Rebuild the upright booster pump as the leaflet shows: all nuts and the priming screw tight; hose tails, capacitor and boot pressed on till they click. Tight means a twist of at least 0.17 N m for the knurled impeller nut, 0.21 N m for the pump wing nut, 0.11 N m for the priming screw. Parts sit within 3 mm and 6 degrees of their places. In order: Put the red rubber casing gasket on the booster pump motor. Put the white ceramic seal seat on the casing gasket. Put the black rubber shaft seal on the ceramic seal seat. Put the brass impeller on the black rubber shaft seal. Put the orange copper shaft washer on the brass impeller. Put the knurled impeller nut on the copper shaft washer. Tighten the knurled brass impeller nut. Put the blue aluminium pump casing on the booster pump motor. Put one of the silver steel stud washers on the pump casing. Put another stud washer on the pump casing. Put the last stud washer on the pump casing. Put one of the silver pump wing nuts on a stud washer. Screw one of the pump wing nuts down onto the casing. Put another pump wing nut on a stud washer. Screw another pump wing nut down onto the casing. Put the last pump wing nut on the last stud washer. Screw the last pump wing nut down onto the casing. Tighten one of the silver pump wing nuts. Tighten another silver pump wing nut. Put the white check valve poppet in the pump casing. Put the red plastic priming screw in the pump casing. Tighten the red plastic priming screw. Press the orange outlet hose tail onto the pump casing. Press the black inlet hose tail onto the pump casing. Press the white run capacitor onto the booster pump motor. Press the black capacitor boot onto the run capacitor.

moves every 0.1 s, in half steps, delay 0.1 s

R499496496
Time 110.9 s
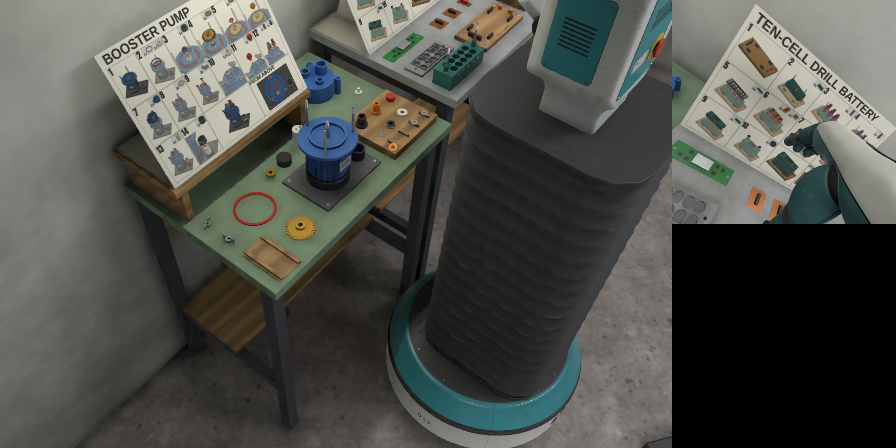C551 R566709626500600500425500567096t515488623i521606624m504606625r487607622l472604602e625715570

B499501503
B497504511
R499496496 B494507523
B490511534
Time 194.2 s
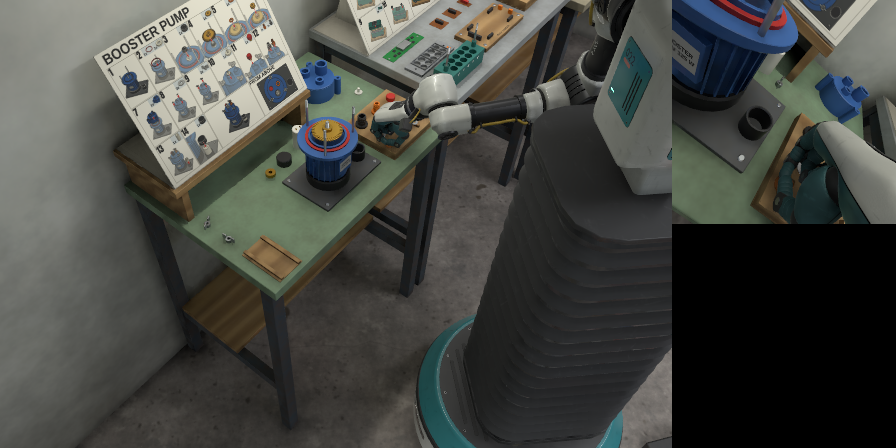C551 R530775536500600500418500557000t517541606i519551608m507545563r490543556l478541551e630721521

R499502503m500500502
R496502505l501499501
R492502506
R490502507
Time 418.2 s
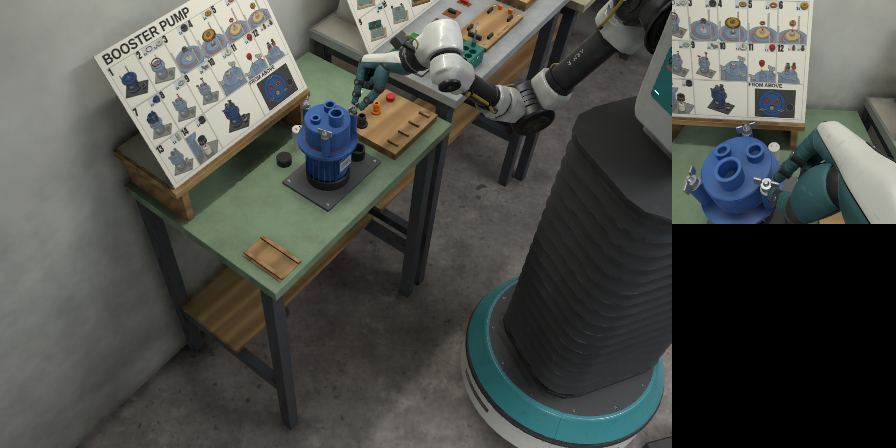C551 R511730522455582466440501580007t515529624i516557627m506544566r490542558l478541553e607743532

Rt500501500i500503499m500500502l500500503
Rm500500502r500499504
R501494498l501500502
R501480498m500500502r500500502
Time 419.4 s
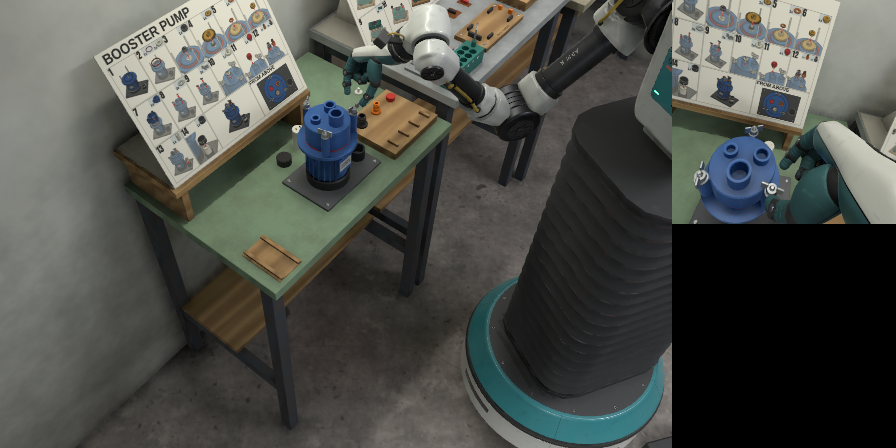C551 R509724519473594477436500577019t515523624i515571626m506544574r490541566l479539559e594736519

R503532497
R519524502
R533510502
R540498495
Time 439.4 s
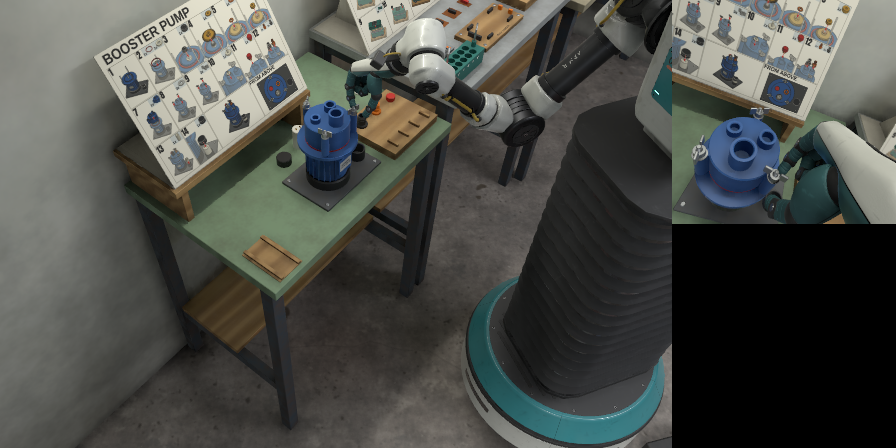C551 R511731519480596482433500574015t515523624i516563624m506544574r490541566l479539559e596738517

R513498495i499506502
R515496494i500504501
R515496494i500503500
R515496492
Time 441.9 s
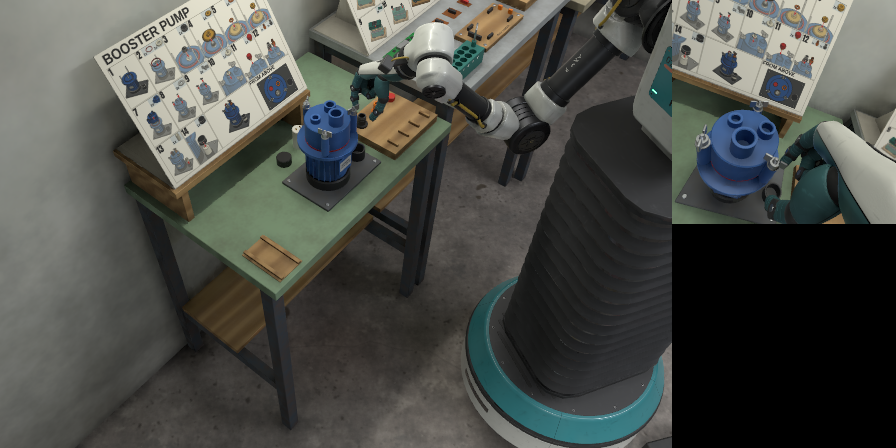C551 R514731517480597484434499575021t515523624i516574626m506544574r490541566l479539559e599739513

R513498478i503468490
R513498476i503467490
R513498476
R511498479i505465489
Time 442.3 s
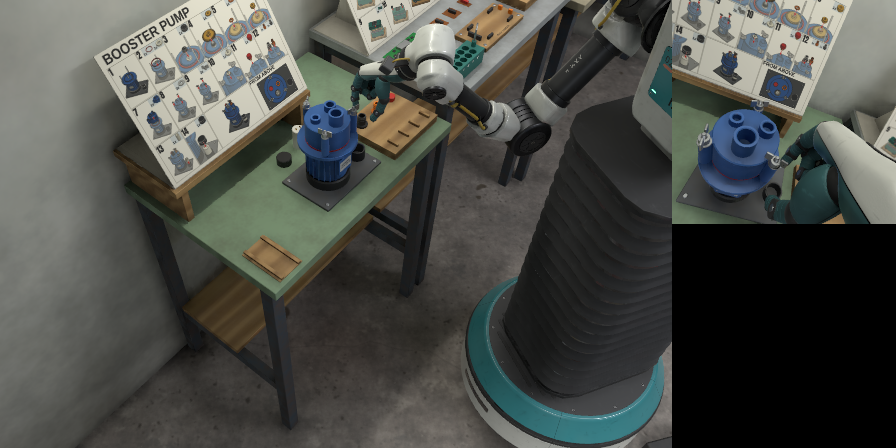C551 R515731516479597484434498575022t515523624i515577626m506544574r490541566l479539559e600739511

Ri506463488
hold
hold
hold
R511498487
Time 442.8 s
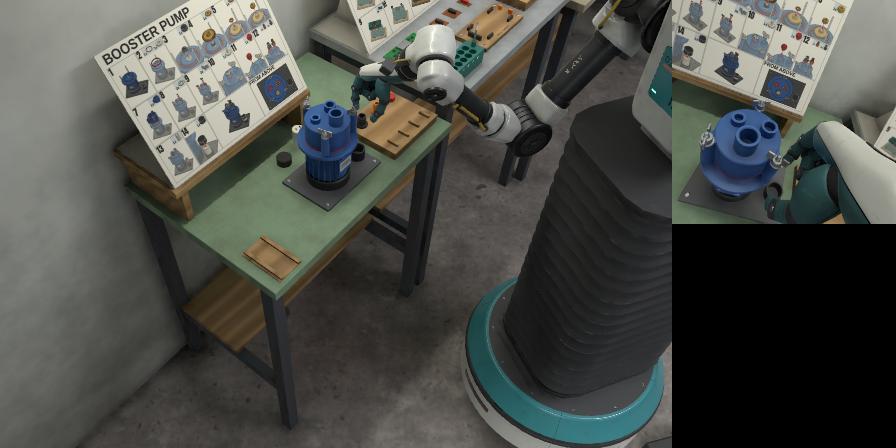C551 R515731516479597484434498575023t515523624i513579626m506544574r490541566l479539559e600739510

R512498491
hold
hold
R513498487
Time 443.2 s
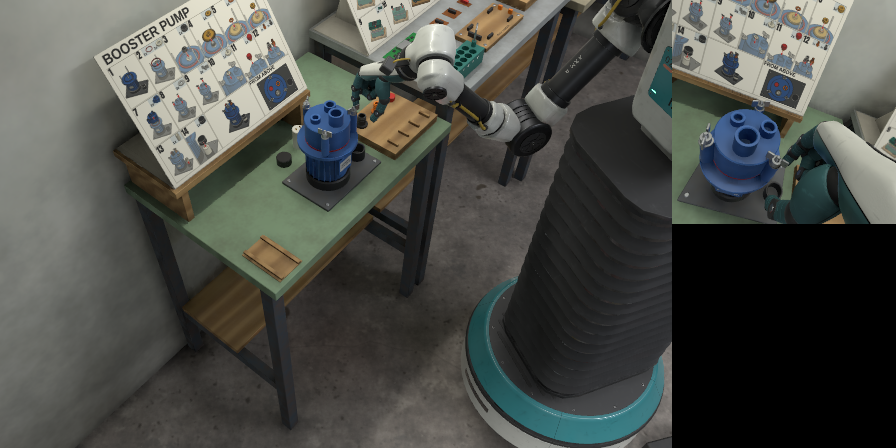C551 R515731516479597484434498575023t515523624i513578626m506544574r490541566l479539559e600739511

hold
hold
R512498489
hold
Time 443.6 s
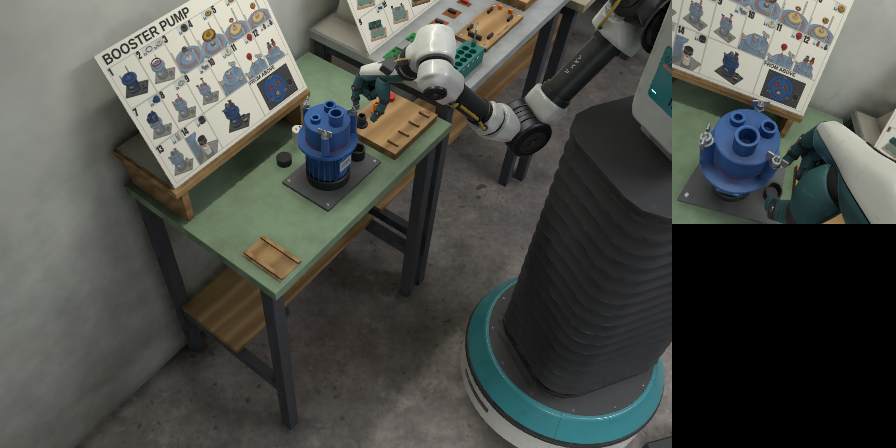C551 R515731516479596484433498575023t515523624i513578626m506544574r490541566l479539559e600739511

hold
R513498485
hold
hold
hold
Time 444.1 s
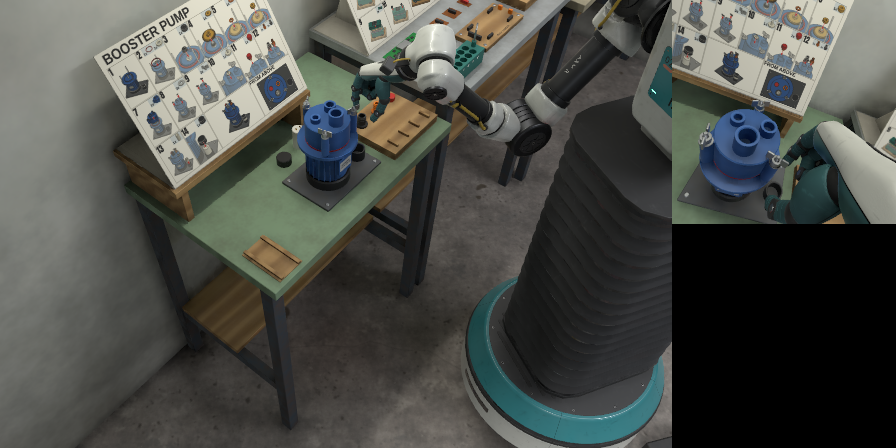C551 R515731516479596484433498575022t515523624i513577626m506544574r490541566l479539559e600739511

hold
R511498487
hold
R513498485
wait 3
R502498501
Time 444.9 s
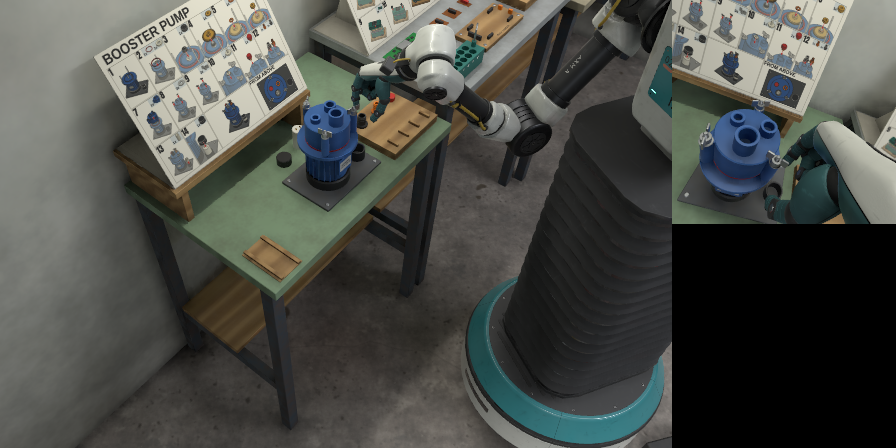C551 R515731516479597484434498575022t515523624i513577626m506544574r490541566l479539559e600739511

R494498516
R488496519
R490490511
R496472501500498502500i505477491
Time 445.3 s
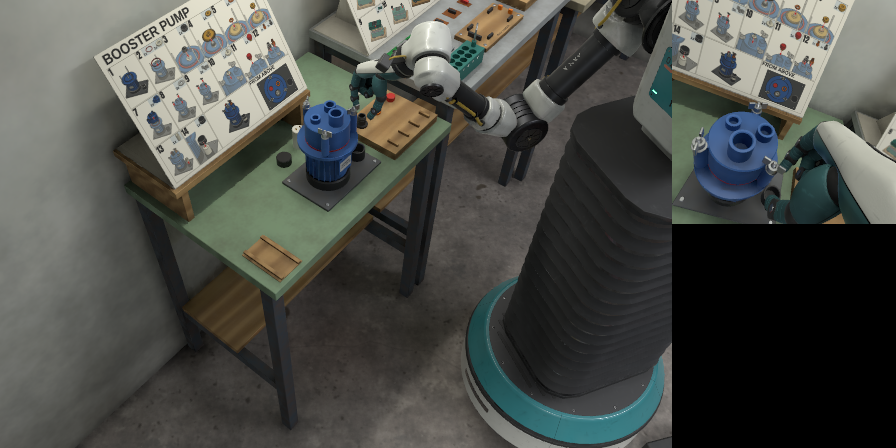C551 R513731519480597484433499574016t515523624i515565624m506544574r490541566l479539559e598739516

R500450492501494504500i504482492
R492434473505480513500i503485494
R479434456511466522500i499505502
R461454441520452522500i497521508
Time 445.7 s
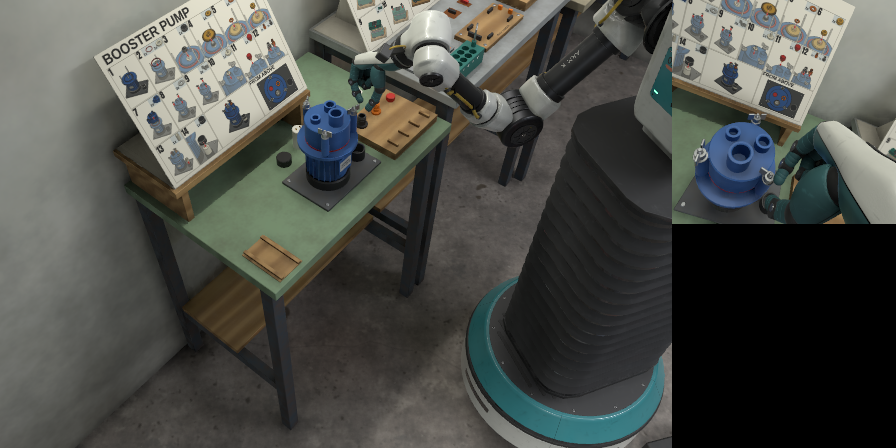C551 R512724518478596483430496571006t515523624i520545617m506544574r490541566l479539559e595736515

R451476433524446513500i496522507
R448496426528446496500
R448504428528448481500i498506501
R456524436526454469500
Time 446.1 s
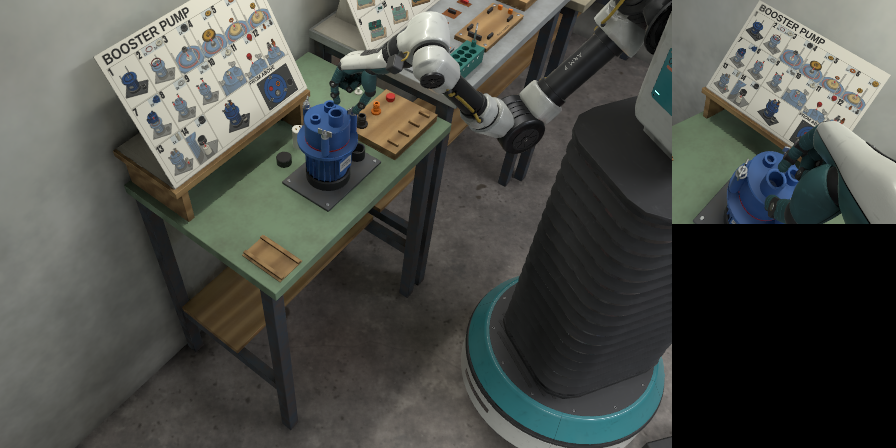C551 R503719506475596489411482543018t515523624i516568625m506544574r490541566l479539559e593733507

R464544451520458464500
R479554472514472472500i500501500
R491548488
R501530496
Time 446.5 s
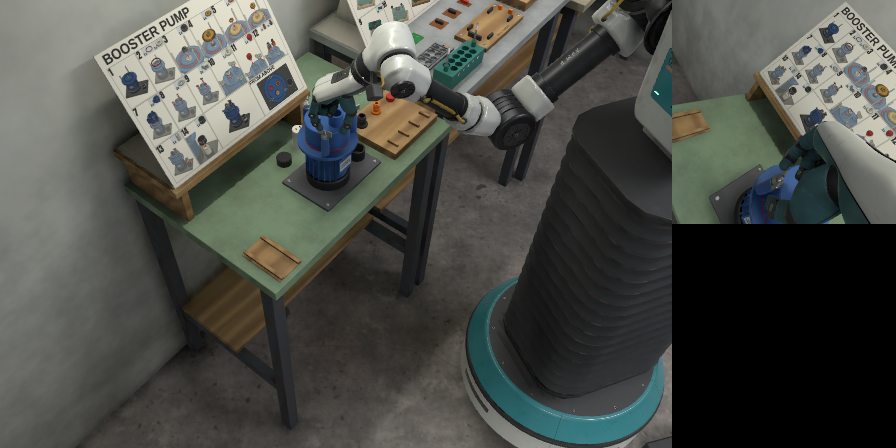C551 R496727497498600500401498515019t515523624i515570625m506544574r490541566l479539559e585725502

R504512499500500500500
R504498499
hold
hold
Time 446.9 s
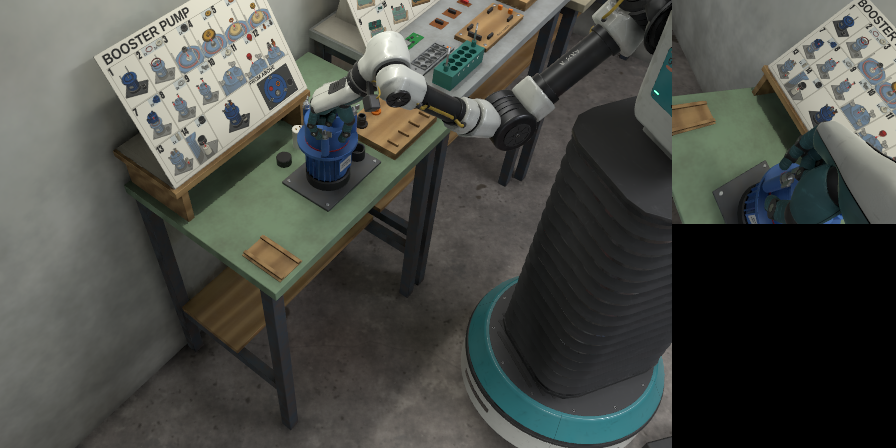C551 R496731496499600501401499514019t515523624i515570625m506544574r490541566l479539559e586726502

R502496501
R501496506498502500500
R500496510
R501496512
R501496512
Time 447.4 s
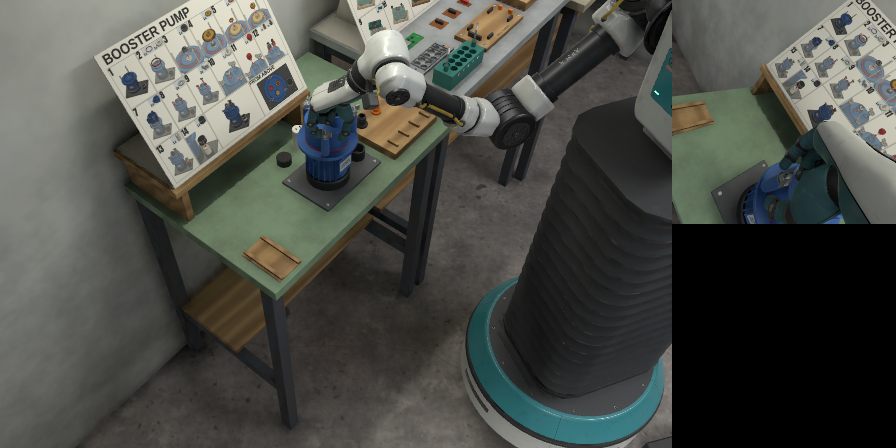C551 R495731497499600500401499515019t515523624i515570625m506544574r490541566l479539559e586726503

R501496512
R503496512
R505496513
R510496514
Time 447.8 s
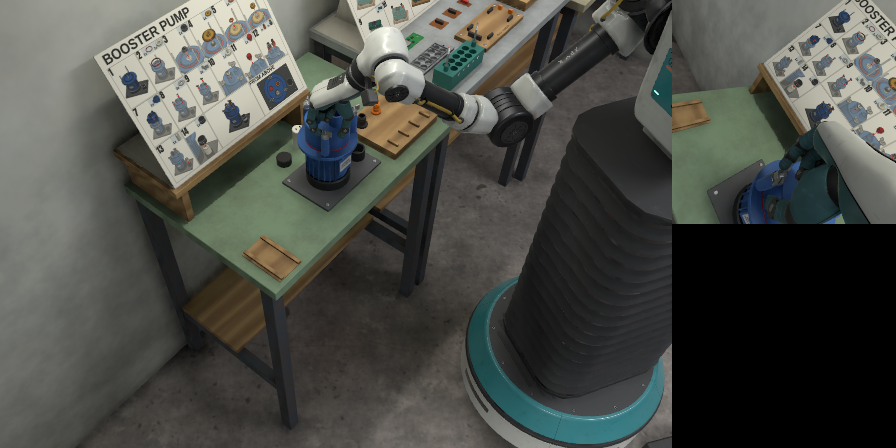C551 R495731500499600500401499514019t515523624i516570625m506544574r490541566l479539559e586726505

R510496514
R513496511i499500500
R513496511
R516496508i498499500
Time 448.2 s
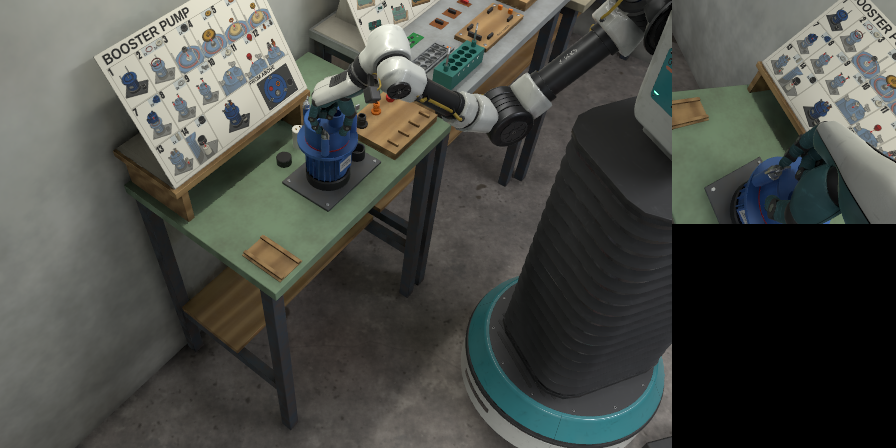C551 R496731502499600499401499514020t515523624i516572626m506544574r490541566l479539559e586727507

R518496508i498497500
R520498506
R519498504i499493499
R518498500i500491498
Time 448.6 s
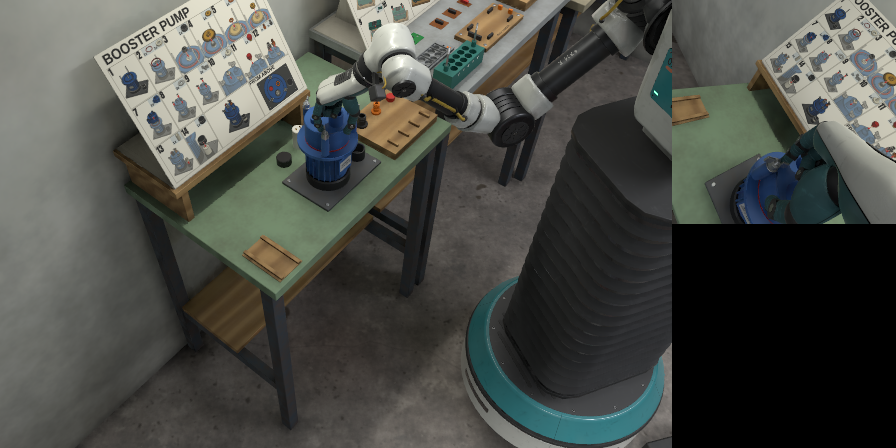C551 R499731502499600499401499514022t515523624i515577626m506544574r490541566l479539559e587729508

R518498498i500489498
R519498493i500487498
R519498491500502498500i501485498
R518498488i501483498
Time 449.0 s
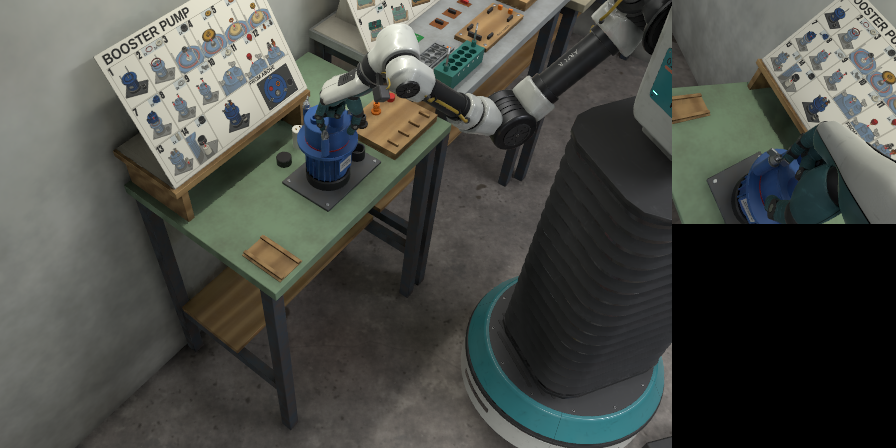C551 R500731502499600500401499514024t515523624i513579626m506544574r490541566l479539559e589730507

R515498486i502480497
R503496497500500500500i503478497
R502496500i503476496
Ri504475495
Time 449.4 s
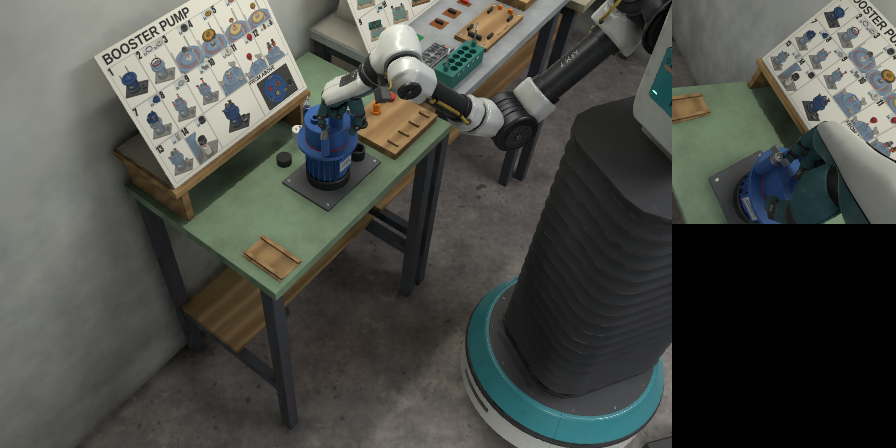C551 R501731502499600499401499515023t515523624i513578626m506544574r490541566l479539559e589730506

Ri504476495
hold
Ri504475494
Ri504475494
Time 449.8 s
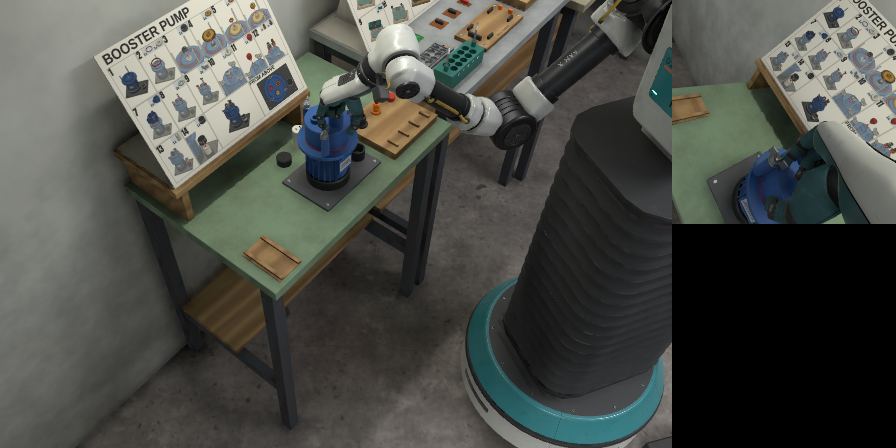C551 R500731502498600500401499515021t515523624i514575626m506544574r490541566l479539559e589730507

Ri504475493
R511496495i504474493
hold
R513496495i504474493
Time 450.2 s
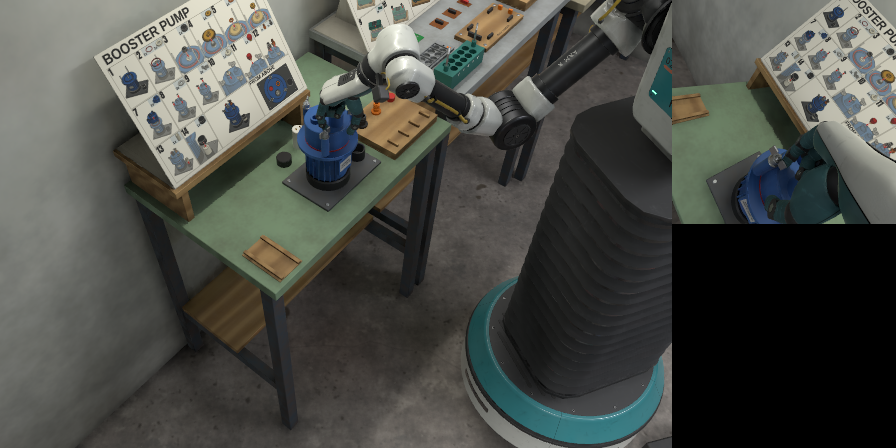C551 R500731502498600500401499515020t515523624i515573626m506544574r490541566l479539559e589730507

R516496490
R518496488i503474492
R519496485i503474492
R517496484
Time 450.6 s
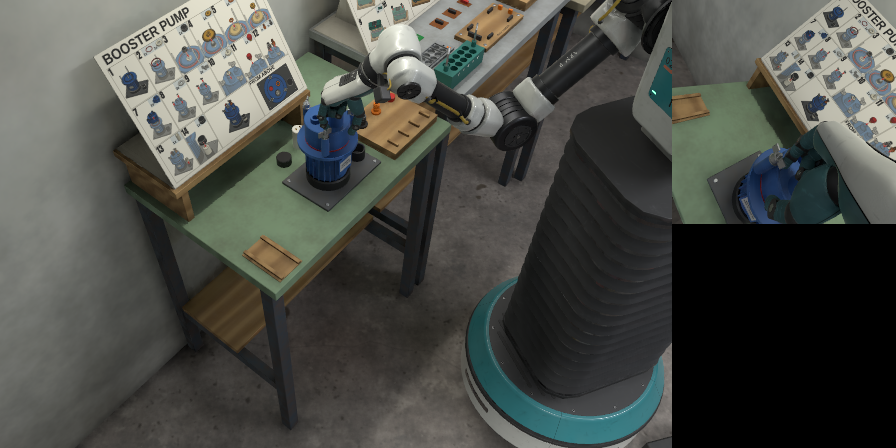C551 R501731502498600500401498516020t515523624i514572625m506544574r490541566l479539559e589730506

R517496484i505473492
hold
hold
hold
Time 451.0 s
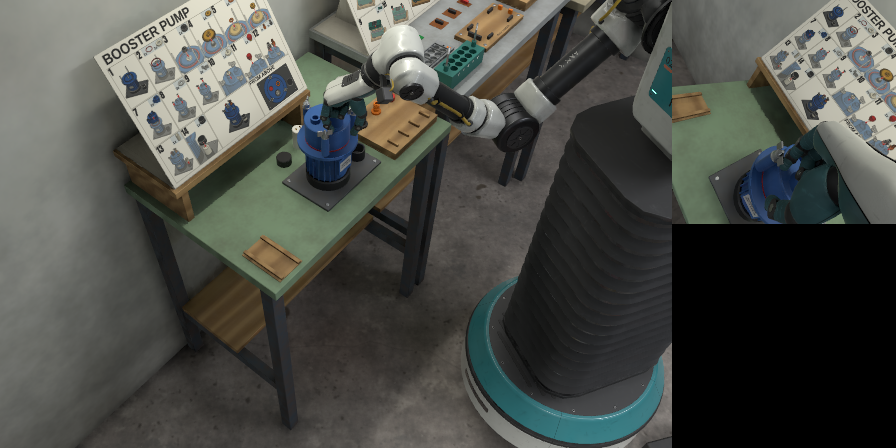C551 R502731502499600500401499516017t515523624i515567625m506544574r490541566l479539559e590731505

Ri501492497
R500498498i497517506
Ri497522507
Ri498517504
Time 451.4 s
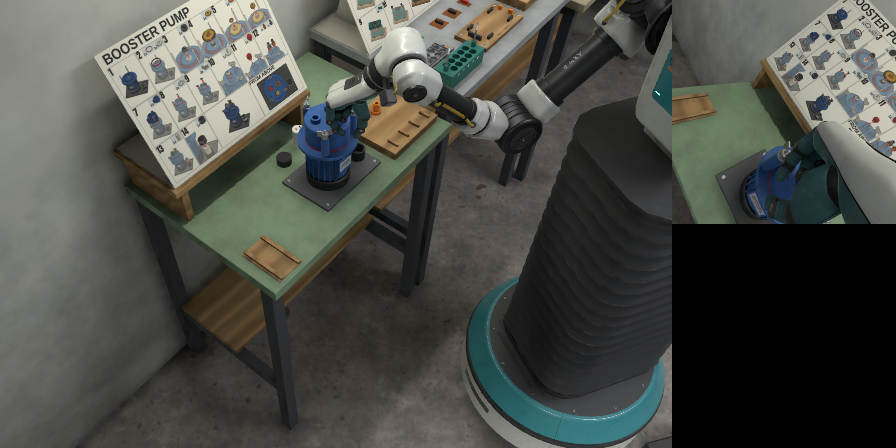C551 R503731499499600499401499515013t515523624i517558623m506544574r490541566l479539559e590731505

Ri499511502
R500496502i498513502
R496496507i498514502
R493496514i497516502
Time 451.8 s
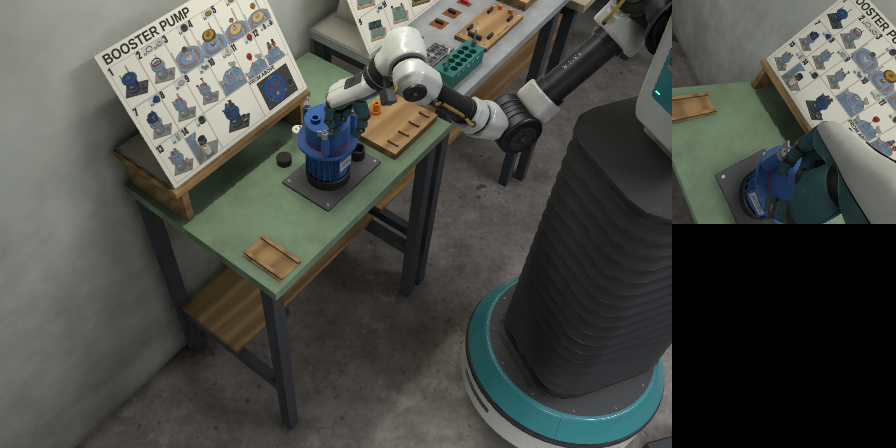C551 R503731500499600499401499515015t515523624i517561624m506544574r490541566l479539559e590731505

R492494518i497518502
R491494521i496520503
Ri496522502
R494498510i496524502
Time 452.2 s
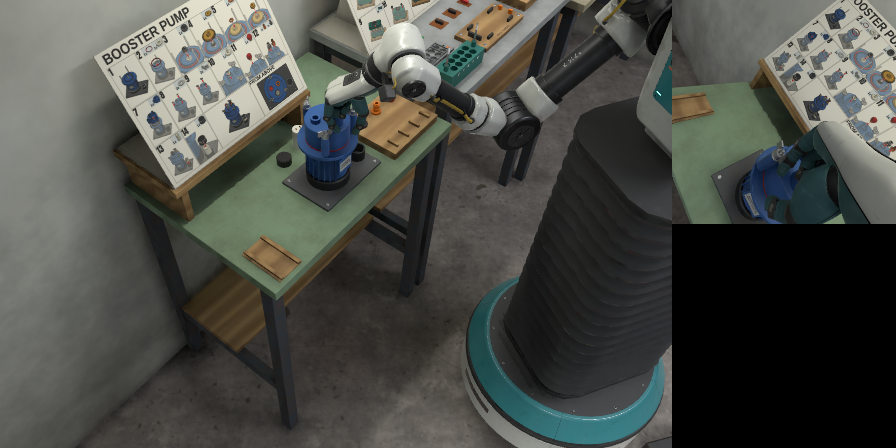C551 R502730502499600499401499514015t515523624i516562624m506544574r490541566l479539559e589730507

Ri497522501
Ri501497500
Ri502488500
Ri502488500
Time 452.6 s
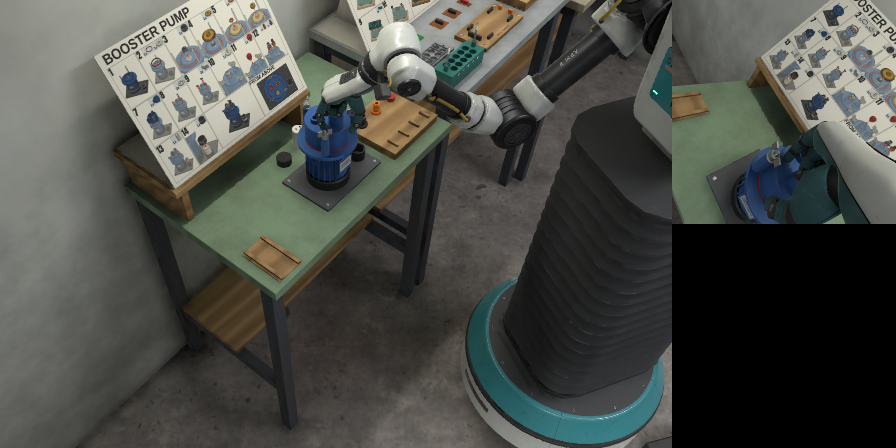C551 R501731503499600499401499515024t515523624i514580626m506544574r490541566l479539559e589730508

Ri501493500
R506496499
R506494499
hold
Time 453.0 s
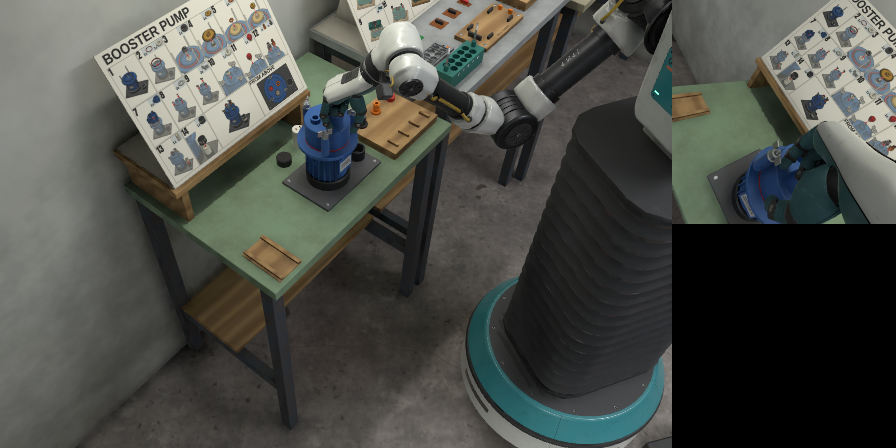C551 R502730503499600499401499515020t515523624i515571626m506544574r490541566l479539559e589730508

hold
hold
R503478497i500498499
R501464496500496500500
R496458484500484500500
